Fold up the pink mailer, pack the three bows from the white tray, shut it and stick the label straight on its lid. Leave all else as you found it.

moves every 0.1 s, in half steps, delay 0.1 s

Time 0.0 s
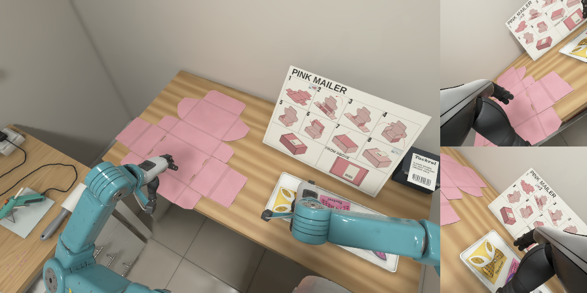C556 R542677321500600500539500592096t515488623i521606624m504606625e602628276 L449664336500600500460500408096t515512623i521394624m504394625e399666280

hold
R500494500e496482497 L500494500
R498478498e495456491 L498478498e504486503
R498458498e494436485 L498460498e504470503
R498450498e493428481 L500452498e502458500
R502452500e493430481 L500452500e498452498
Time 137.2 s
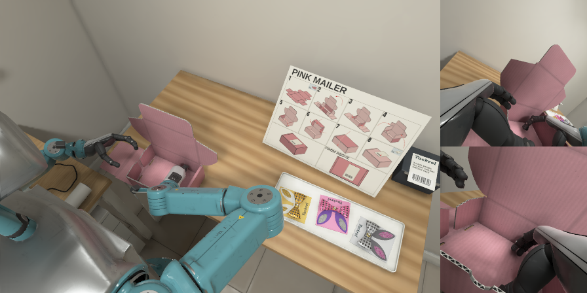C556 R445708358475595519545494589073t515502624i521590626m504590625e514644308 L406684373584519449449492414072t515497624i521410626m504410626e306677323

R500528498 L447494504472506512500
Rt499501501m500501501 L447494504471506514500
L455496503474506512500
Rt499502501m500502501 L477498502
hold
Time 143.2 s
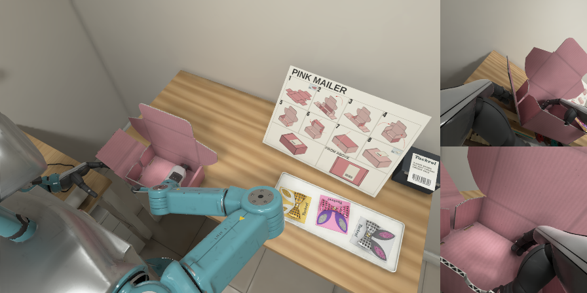C556 R445708358474595518545495589073t516502624i521590626m505590625e514644308 L387698357592525470471492405096t515512623i521396625m504394626e308672284

L496498512536516504500
L498496512534516503500i501501500
L500496514534516503500
L499494516534518503500i501502500
L499494516534518503500i501502500
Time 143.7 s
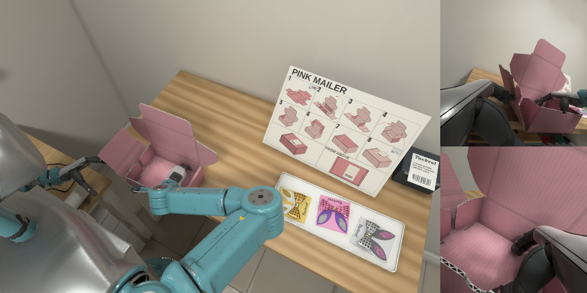C556 R445708358474595518545495589073t516502624i521590626m505590625e514644308 L387697360586538466456521413096t515512623i521398625m504394626e310677289

L501492516534518502500i501503501
L503492519534520502500i501505502
L505490521534520502500i501505502
L507488521532520501500
L507488521532520503500i501500500
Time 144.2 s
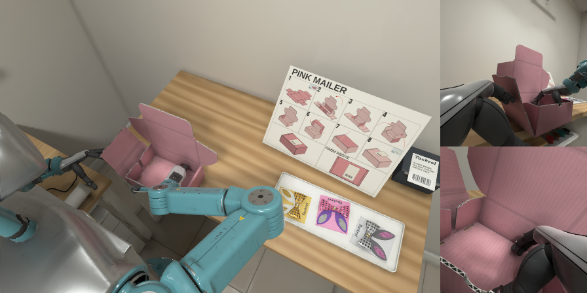C556 R445708358475595518545495589073t516502624i521590626m505590625e514644308 L387695364579550465442545432096t515512623i521405627m504394626e311681299

L508488524532520503500i500498499
L510488524532520501500i500497499
L512486524532522501500i500497499
L515486523530522501500i500498500
L517486523530524501500i500499500
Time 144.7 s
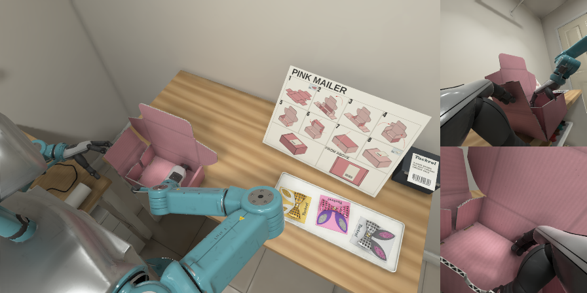C556 R445708358475595518545495589073t516502624i521590626m505590625e514644308 L389692369573560467431559458096t515512623i521404626m504394626e312684310

L519486523530524501500
L520484526531524499500i500498499
L522486524531524499500
L523486522531522499500
L523486522529522499500i500499500
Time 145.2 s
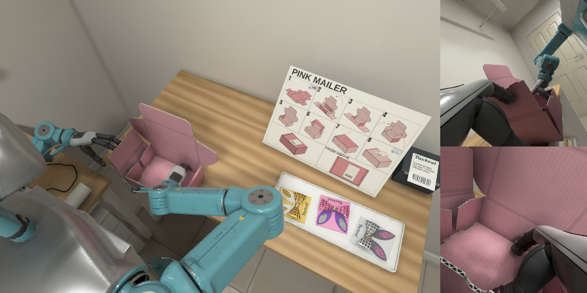C556 R445708358475595518545495589073t516502624i521590626m505590625e514644308 L394688375566569470426567492096t515512623i521404626m504394626e315685327

L525488520529524499500i500497500
L527490519529524497500i500493499m500498499
L531492511525522496500i500492498
L534494505517520493500t500498501i500497499m500501499
L537498498508520491500i500499500m500503500
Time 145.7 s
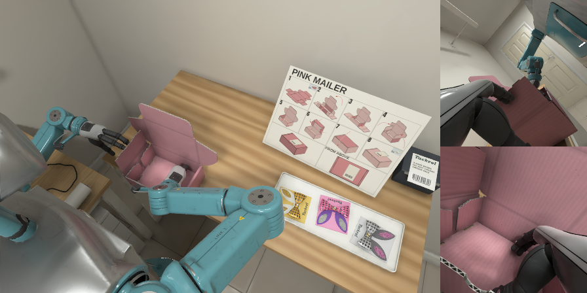C556 R445708358475595518545495589073t516502624i521590626m505590625e514644308 L402685379563574475431568526096t515512623i521397625m504394625e323684342

L538500492502518490500
L525502494499512494500i500499500
L510502500
hold
hold
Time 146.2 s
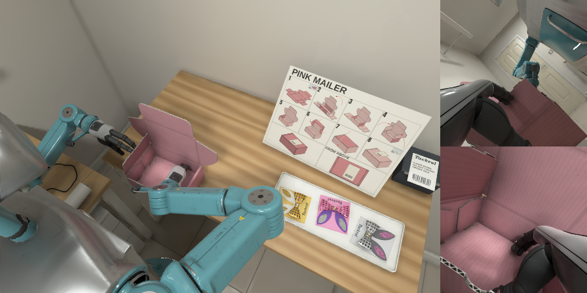C556 R445708358474595518545495589073t516502624i521590626m505590625e514644308 L407685377563571469437571533096t515510624i521396625m504397625e328685346

Lm500499500
hold
L502504502m500498500
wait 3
L521506495504500503500t500497501i500501500m499500500
L539512486509498508500t500491502i500504501m500503500
L545520483511498510500t500480504i500512503m500507501
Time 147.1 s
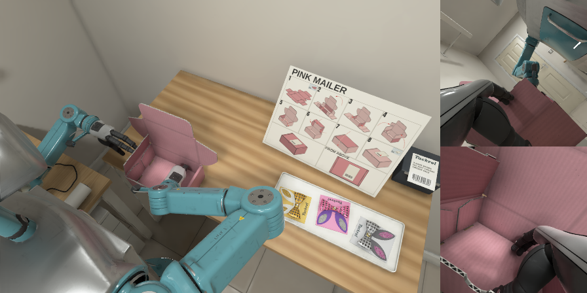C556 R445708358475595518545495589073t516502624i521590626m505590625e514644308 L409685377563571470437570534096t515510624i521397625m504396625e329686346

L541526484510500512500t500476503i499514503m500509501
L534534489510500514500t501470500i499519503m500512501
L528536492512498514500t501476498i499516502
L519532497512498514500t501482497i500515501m500507500
L516526499508498511500t500489497i500510499m500504499
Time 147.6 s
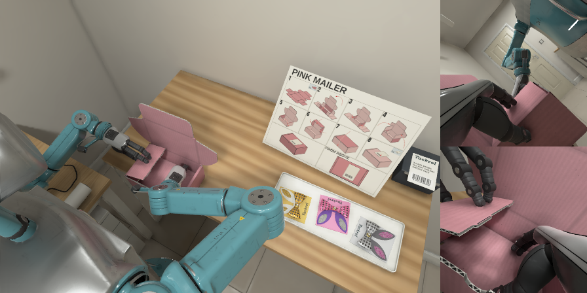C556 R445708358475595518545495589073t516502624i521590626m505590625e514644308 L418692373555580478430559540054t516480627i521413629m505409626e332687346

L519526497506500511500t500498499i500503499m500500499
L521528497506500511500t499507500i500496499m500496500
L518526499506500511500t499513501i500491499m500493500
L514520500506498511500t499509500m500496500
L510516504506498513500t499498499i500487498m500505500
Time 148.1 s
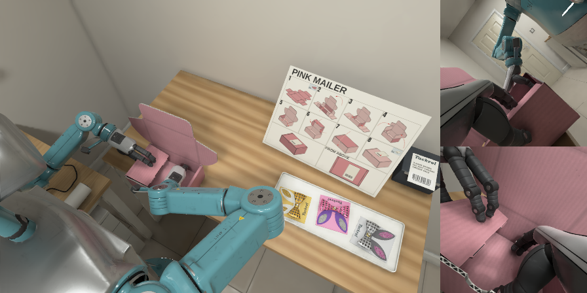C556 R445708358474595518544495589073t516502624i521590626m505590625e514644308 L420698373544589486422546544062t516487626i521412627m505407626e333686348

L505514507508498515500t499511498m500510500
L503514507508498515500t499505499i500498499m500501500
L503512509510498516500t499504500
L502512511509498518500t500495500i500507500m499500500
L502512511509498520500
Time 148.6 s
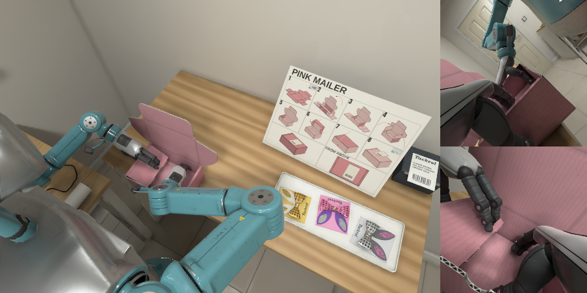C556 R445708358474595518544495589073t516502624i521590626m505590625e514644308 L421701375532595494416531545071t515493625i521406626m505408625e334684352

L502512511509498520500
L502512511509498520500t500497500i500503500m500504500
L502512511509498520500t500497500i500504500m500504500
L500512510507498517500m500504500
L499510508506498513500t500497500i500504500m500504500
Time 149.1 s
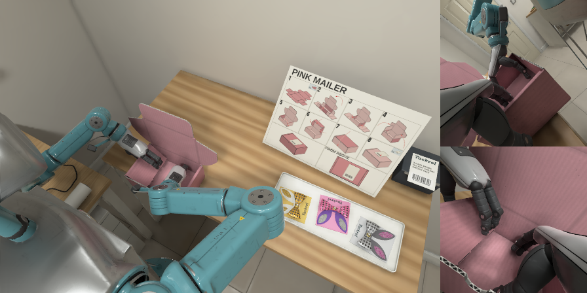C556 R445708358474595518544495589073t516502624i521590626m505590625e514644308 L421704377515599502412512546061t515487625i521411626m504412625e337682357

L497510508506498511500t500497499i500504500m500504500
L497508506505500509500t500497499m500504500
L497508506503500507500t500496500i500504500m500505500
L497508506t500496500i500504500m500505500
L497508506498500498500i500504500m500505500
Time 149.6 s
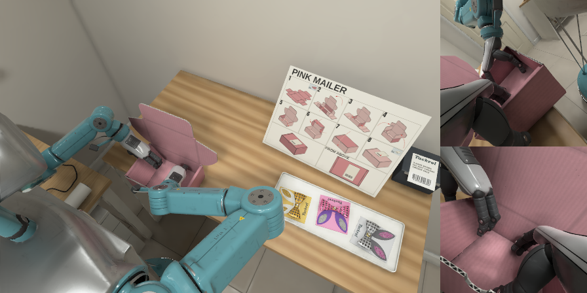C556 R445708358474595518544495589073t516502624i521590626m505590625e514644308 L420705378507600507411503545053t515484624i521415626m504416625e338681358

L495508505497500493500t500496500i500504500m500505500
L493508507495500491500t500496499i500504499m500505499
L493506507494500489500i500504499m500505499
L495504507494500489500t500496499i500505499m500506499
L495504507494500489500t500495499i500505500
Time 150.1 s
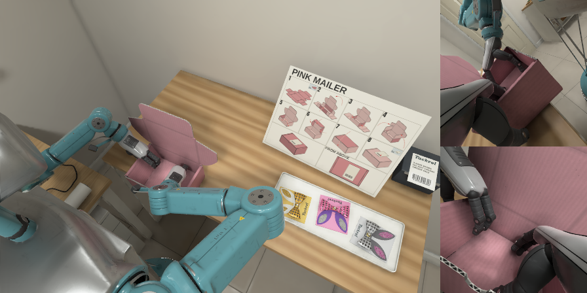C556 R445708358474595518544495589073t516502624i521590626m505590625e514644308 L419707379513599503411510545042t516478624i521420625m505421625e335682356

L493502505494502487500t500495499i500505500m500506499
L493500505494502487500t500494499i500505500m500506499
L493500505494502487500t500494499i500506499m500507499
L495500505494500487500t500494499i500507499m500507499
L495498505494500489500t500494499i500508499m500508499
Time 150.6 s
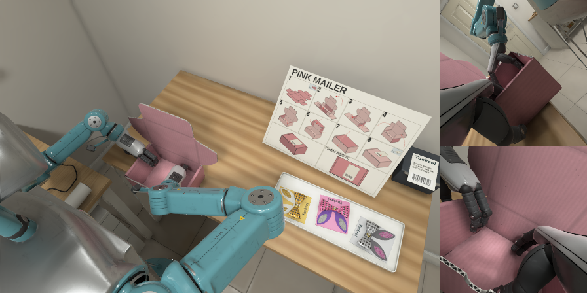C556 R445708358474595518544495590073t516502624i521590626m505590625e514644308 L418707379525597497414524546031t516470622i521424625m505424625e332683353

L493496505494502489500t500494499i500509499m500508498
L493496505494502489500t501494499i499509499m500508498
L495496505494500489500t501494499i499510499m500509498
L495496505494500489500t501494498i499511498m500510498
L495496505496502489500t501492498i500512498m500510498
